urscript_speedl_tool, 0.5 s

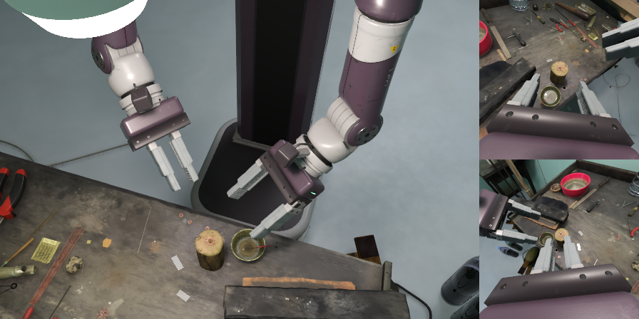R -95 626 392, 43 59 -68, -84 0 -54, 21. L 10 668 355, -70 63 -35, -45 0 89, 72. Camera 791, 0 82 57, 100 1 0

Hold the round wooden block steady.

halt
